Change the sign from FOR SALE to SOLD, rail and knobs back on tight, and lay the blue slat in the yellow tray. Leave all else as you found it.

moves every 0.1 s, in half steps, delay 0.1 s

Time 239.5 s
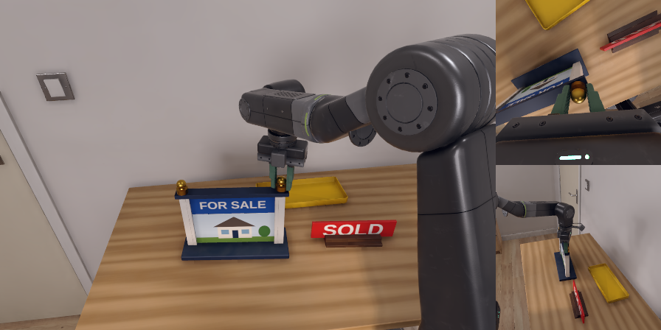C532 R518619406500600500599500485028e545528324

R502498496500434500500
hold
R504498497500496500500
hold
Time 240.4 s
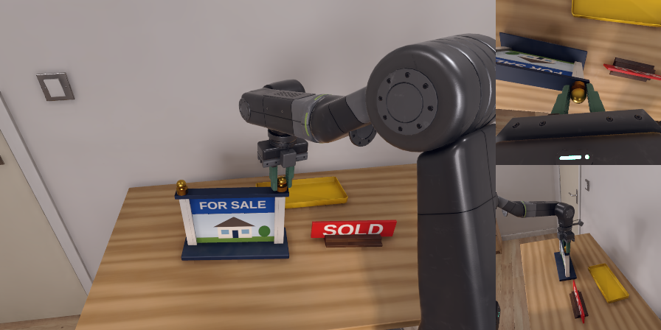C532 R518619406500600500596500527028e545528324

R504498497500608500500
R501498498500612500500
R500498500500612500500
R501498498500612500500
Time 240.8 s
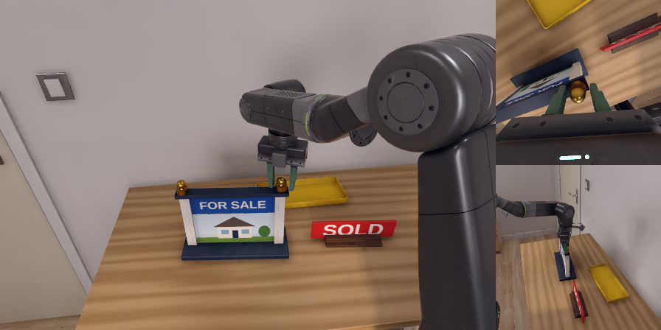C532 R518618406500600500591500458041e545528324

R501498498500612500500
R502498496502610501500
R501500498502610501500
R504498497500612500500
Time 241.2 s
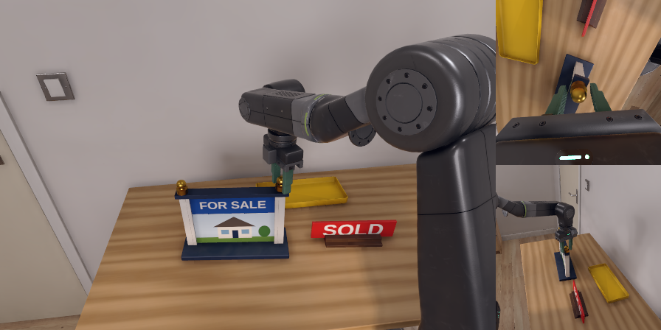C532 R518619406500600500531500405041e545528324

R503498499500612500500
R501498498500612500500
R501498498500612500500
R502498496500610500500
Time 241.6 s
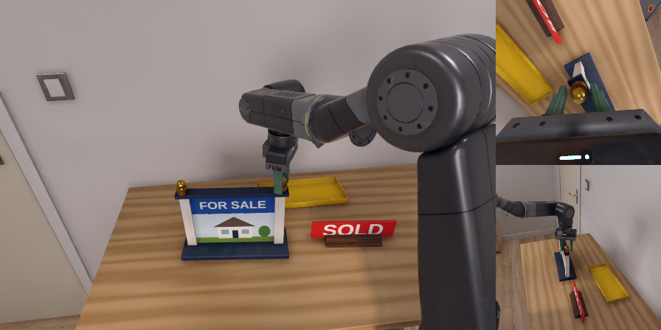C532 R518619406500600500443500418041e545528324

R502498496500610500500
R501498498502612501500
R501498498502612501500
R502498496500612500500
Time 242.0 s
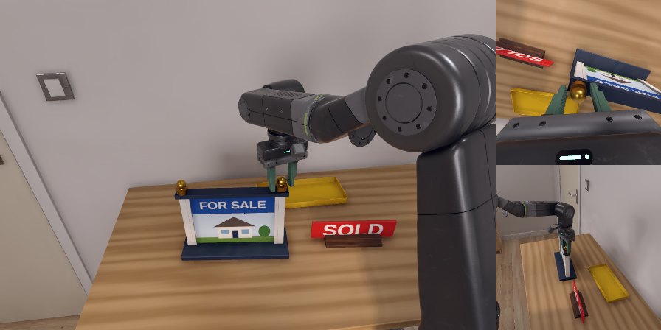C532 R518619406501600500401501486041e545528324

R504498497499612502500
R503500499502610501500
R501498498502610501500
R501498498500612500500
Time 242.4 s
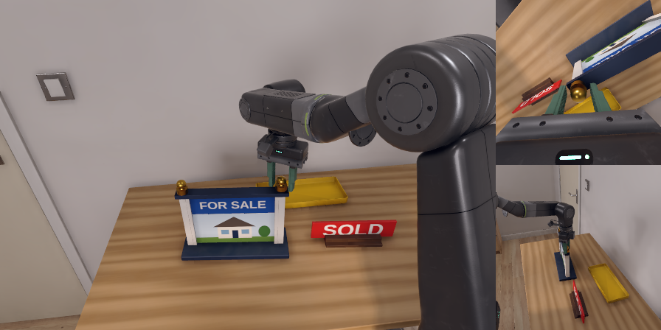C532 R518619406501600500422500563041e545528324

R501498498500612500500
R501498498502612501500
R502498496502612501500
R504498497500612500500
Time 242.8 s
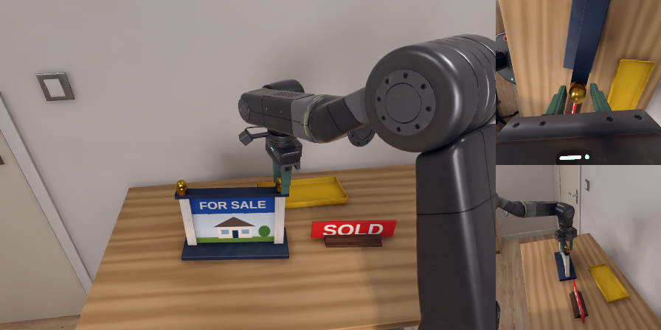C532 R517619407501600500484500599041e545528324

R503498499500610500500
R501498498502604501460
R502498496502572501500
hold
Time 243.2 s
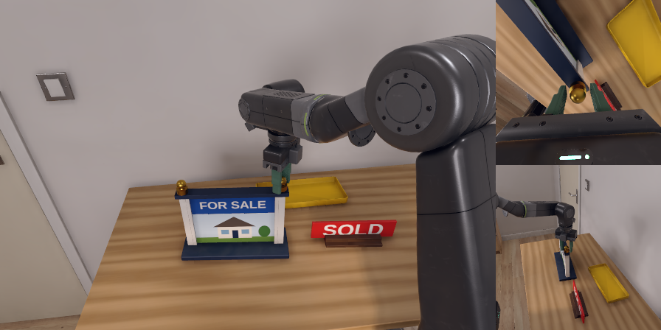C532 R518619406501600500560500580041e545528324

R501498498500470500500
R501498498500422500500
R501498498500400500500
R501498498500396500500
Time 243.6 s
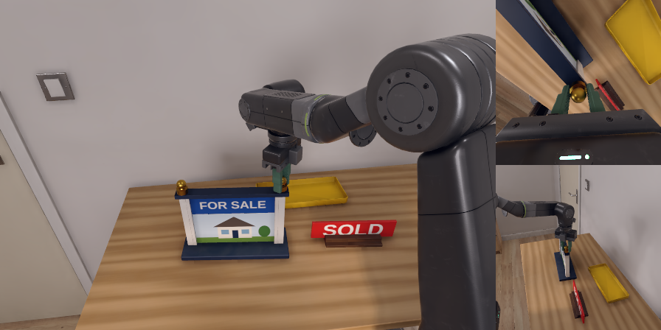C532 R518619406500600500548500588029e545528324

R501498498500396500500
R501498498500396500500
R501498498500396500500
R501498498500396500500
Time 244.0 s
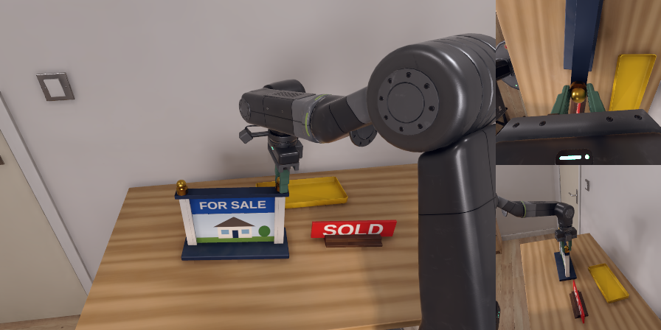C532 R518618406500600501465500594029e545528323

R501498498498396499500
R501498498498396499500
R501498498500396500500
R501498498500398500500
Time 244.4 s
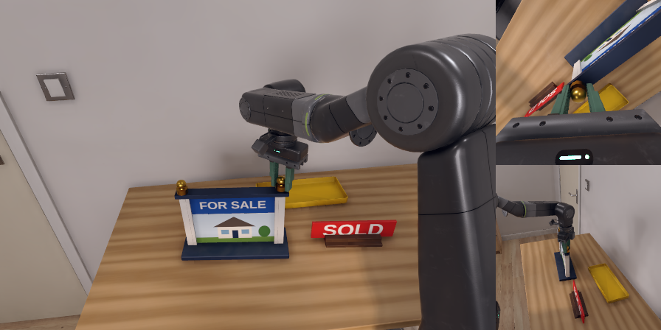C532 R518618406500600500414500551029e545528324

R501498498501398498500
R503498499501396498500
R503498499500396500500
R503498499500396500500
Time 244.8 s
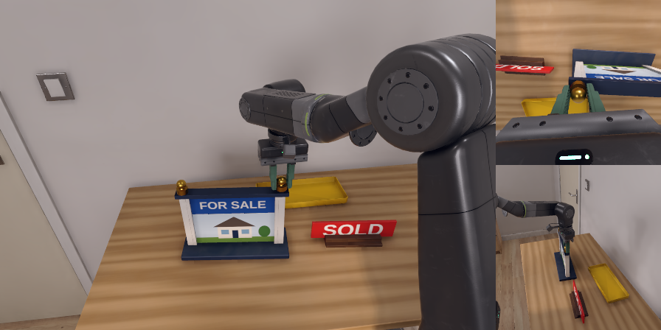C532 R518618406500600500402500478029e545528324

R503498499501396498500
R501498498501396498500
R503498499500396500500
R503496499500394500500
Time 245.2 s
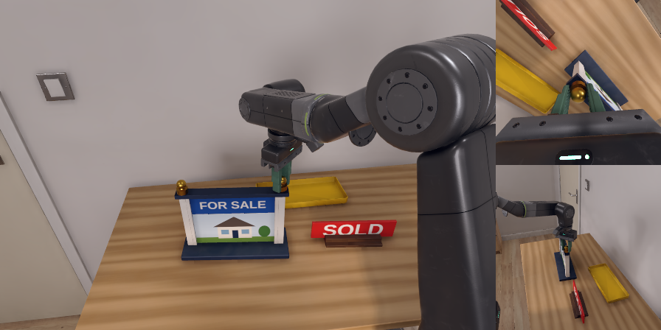C532 R518618406500600500445500416029e545528324

R503496499500394500500
R503494499500394500500
R501494498500394500500
R503494499502394501500
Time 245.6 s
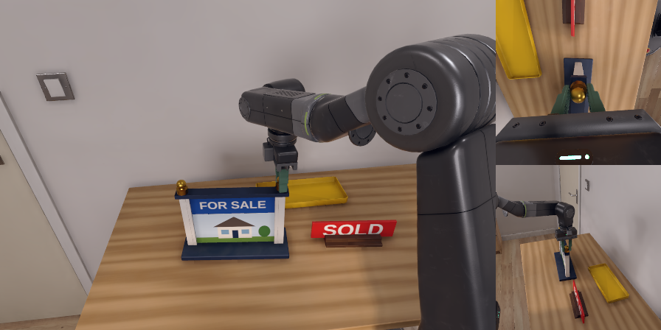C532 R518618406500600499520499402029e545528324

R503496499502394501500
R504496497500400500500
R504496497501436498500
hold
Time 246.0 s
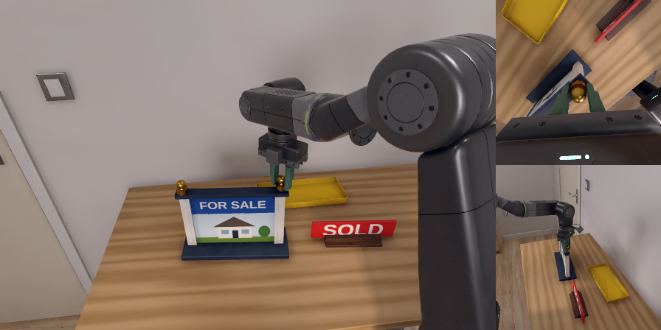C532 R518618406500600500582500443029e546528324

R501498498
R501498498
R501496498
R502486496
